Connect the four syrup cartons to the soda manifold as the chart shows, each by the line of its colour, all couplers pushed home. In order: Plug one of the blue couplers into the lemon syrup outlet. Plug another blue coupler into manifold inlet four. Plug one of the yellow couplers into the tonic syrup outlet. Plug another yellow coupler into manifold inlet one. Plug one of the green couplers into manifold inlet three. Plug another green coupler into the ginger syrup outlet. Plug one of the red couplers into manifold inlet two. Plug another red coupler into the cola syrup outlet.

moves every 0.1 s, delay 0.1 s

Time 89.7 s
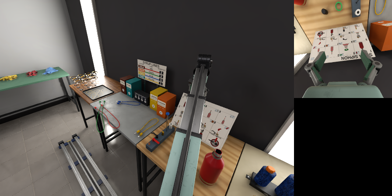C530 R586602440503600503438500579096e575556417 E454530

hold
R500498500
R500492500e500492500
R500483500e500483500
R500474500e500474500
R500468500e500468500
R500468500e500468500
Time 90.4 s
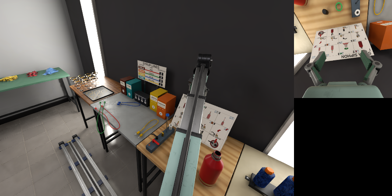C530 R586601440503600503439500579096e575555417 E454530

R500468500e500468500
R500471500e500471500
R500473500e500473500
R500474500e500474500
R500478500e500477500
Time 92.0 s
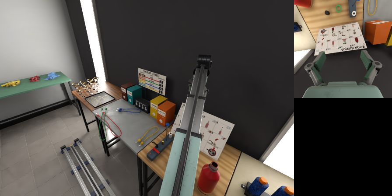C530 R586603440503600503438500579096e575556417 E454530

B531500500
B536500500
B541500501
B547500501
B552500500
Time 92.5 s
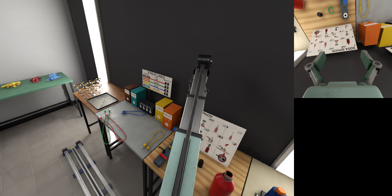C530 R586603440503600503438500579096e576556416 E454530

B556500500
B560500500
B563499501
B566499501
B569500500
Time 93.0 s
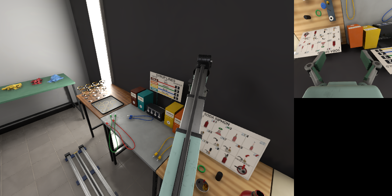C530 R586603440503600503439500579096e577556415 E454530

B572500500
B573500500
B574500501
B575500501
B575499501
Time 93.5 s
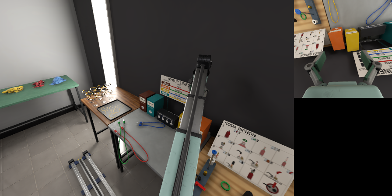C530 R586603440503600503439500579096e578556415 E454530

B574499500
B573500500
B571500500
B569499501
B566499501
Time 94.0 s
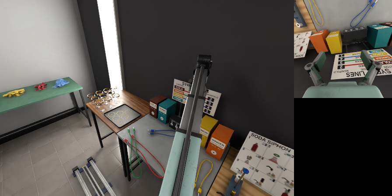C530 R586603440503600503439500579096e578556415 E454530

B563500500
B560500500
B556499500
B551499500
B546500500
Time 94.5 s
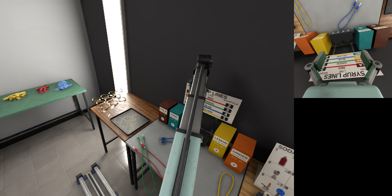C530 R586603439503600503439500579096e577556415 E454530

B541500501
B536500501
B530500500
B524500500
B518500500
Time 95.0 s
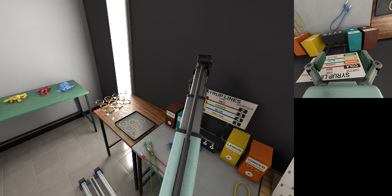C530 R586603440503600503439500579096e576556416 E454530

B511499500
B505500500
hold
hold
hold
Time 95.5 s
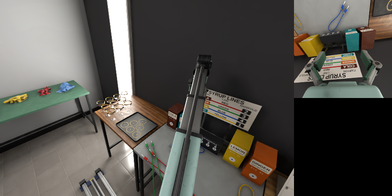C530 R586602440503600503439500579096e575556418 E454530

hold
hold
hold
hold
E494503
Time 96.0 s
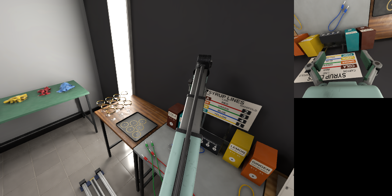C530 R586603440503600503439500579096e575556417 E454530

E473514
E442530
E415545
E405550
E417544
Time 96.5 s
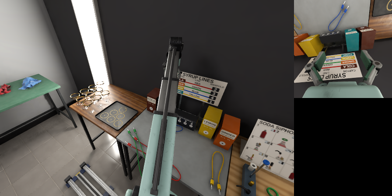C538 R532600455502600503421500562096e527553431 E441538

E447528
hold
hold
hold
hold
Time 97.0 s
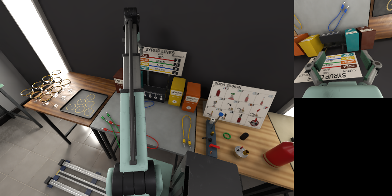C545 R477597458502600504409500541096e478551433 E427545

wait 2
R499510497499501501500
R498522494497503501500
R496541490495507503500
R494555487492510504500
R492565483490513506500
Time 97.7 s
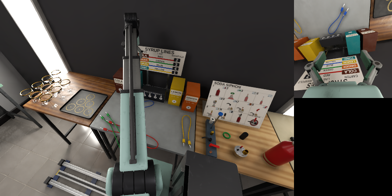C545 R476606456500600500411500546096e478556433 E427545

R492569482488515507500
R492571481488516508500
R492571482487517509500
R491572482488518511500
R491571482488518512460
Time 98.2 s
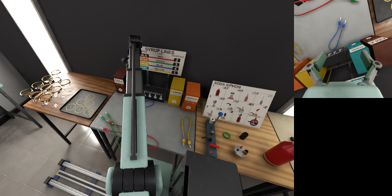C545 R473636448487598484424500565096e481583433 E427545

R491571482489518512460
R491571482489518512460
R491571482490517513500
R490571483491516513460
R490569483493515512467
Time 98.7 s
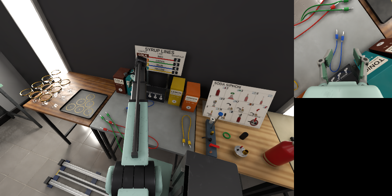C545 R469667440464590475443500582049e488614430 E427545

R490565485495513510500
R491554487496510507500
R493541491498506504500
R495526494499503502500
R496517497
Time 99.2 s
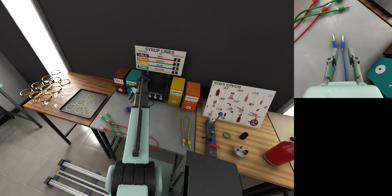C545 R465691435450583475457500590030e493639424 E427545

R497510498
R498506499
hold
hold
hold
R497509498
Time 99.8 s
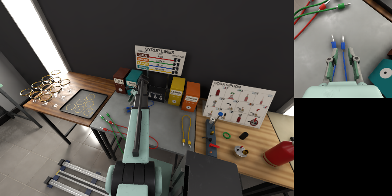C545 R464694434449583476457500590030e492644423 E427545

R494519497
R490528495
R489531495
R490528495
R493521496
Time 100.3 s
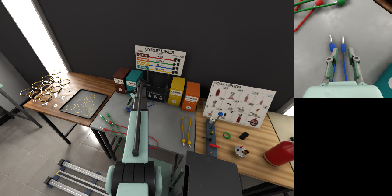C545 R461703432449583475457500590030e490651422 E427545

R495514498500501500500
R497509499
R498505499
hold
hold
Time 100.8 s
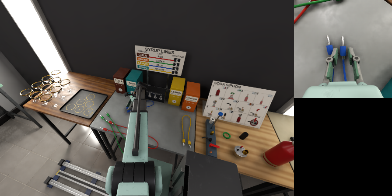C545 R459709431449582476458500591030e488656421 E427545

R500500500500500500470
hold
hold
hold
hold
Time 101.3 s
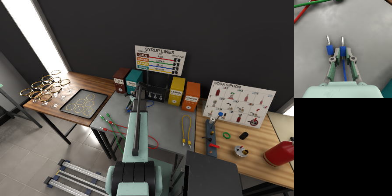C545 R459709431449582476458500591017e488656421 E427545

hold
R500490500
R501479500
R506466499500504500500
R512458498500509500500
R525454495500520500500
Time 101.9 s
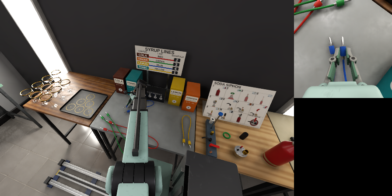C545 R460701431449583477460500592016e489651420 E427545

R538452493500530499500
R550457491500538499500
R556463490500542499500
R558471490500544499500
R559477490500545499500
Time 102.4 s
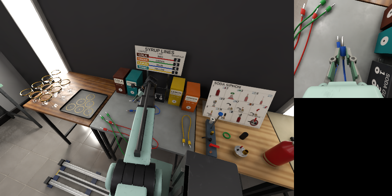C545 R478683428445583503507501600016e504635404 E427545

R559484491500545499500
R559489491500545498500
R558494491500545498500
R558498490499545498500
R559504489499545499500
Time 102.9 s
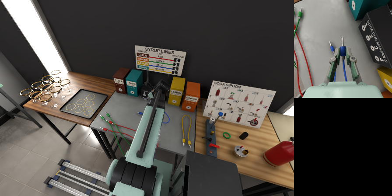C545 R503677424459584536567500574017e518628382 E427545

R561508489499545499500
R562514489499546499500
R563519490499546498500
R565525492499545498500
R565529494498543499500
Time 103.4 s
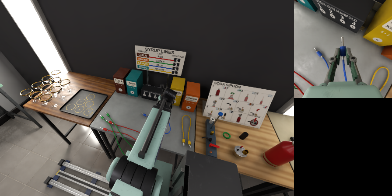C545 R529681420490585552599501517017e525631368 E427545

R559532500498538499500
R550532507499531499500
R536530513499519499500
R523526516499510499500
R513519515
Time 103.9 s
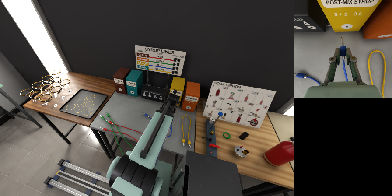C545 R551694421515586550596500471017e532640369 E427545

R506513511
R503508507500500500500
R501505505
hold
hold
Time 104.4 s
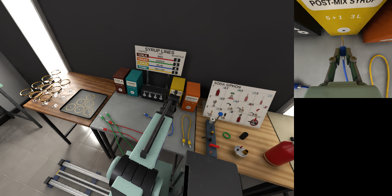C545 R553699425516586549595500469017e534645375 E427545

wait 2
R501500501
R503500503
R504499504
R504499505500501500500
R504499506
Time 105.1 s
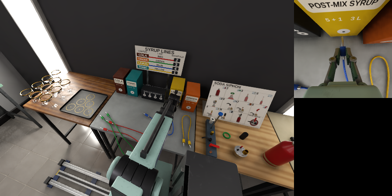C545 R554699426516586549595500469017e535645376 E427545

R505499506
R504499506
R503499506
R502500507
R502500507
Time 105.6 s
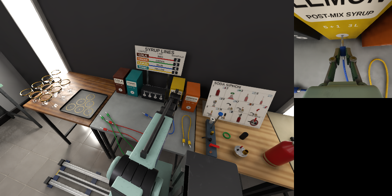C545 R556699428516586549595500469017e536645378 E427545

R503500507
R502500507
R502500507
R502500507
R502500508
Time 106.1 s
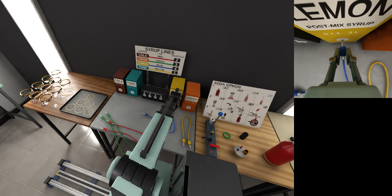C545 R557699431516586549595500468016e537645381 E427545

R503500509
R503501510
R503501510
R503501511
R504501512
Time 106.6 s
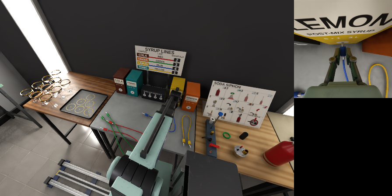C545 R557698434516586548595500469017e538645384 E427545

R504501514
R505501515
R504501514
R504501513
R504501513
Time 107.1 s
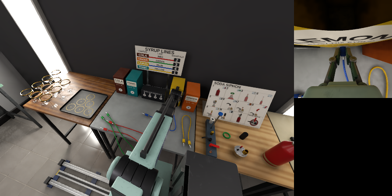C545 R558698436516586548595500469016e539645387 E427545

R504501514
R504502514
hold
R504502513
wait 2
R502501506501500500500
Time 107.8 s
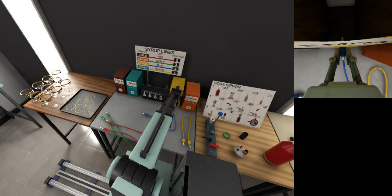C545 R559698437516587547595500469017e540645389 E427545

R500501500500500500513
R500500499
hold
R499500498
hold
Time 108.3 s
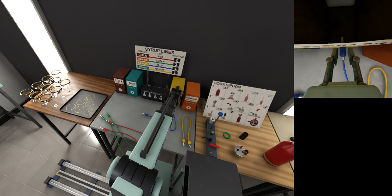C545 R558698436516587547595500469030e539644388 E427545

hold
hold
R499491496
R497481492
R492471486500498500500
R486466482500494500500
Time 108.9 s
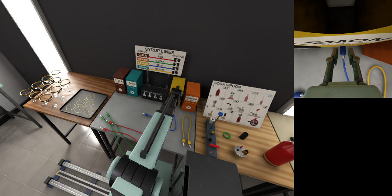C545 R558696435516587547595500469030e539643386 E427545

R476469479501485500500
R468476478501476500500
R460487478502467500500
R457495479502461500500
R455501479502458500500
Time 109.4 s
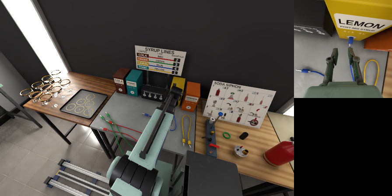C545 R547684427504587550600500492030e535633376 E427545

R456503480502456501503
R457503480502456501500
R457503480502456502500
R456504480501456502500
R455505479501456502500
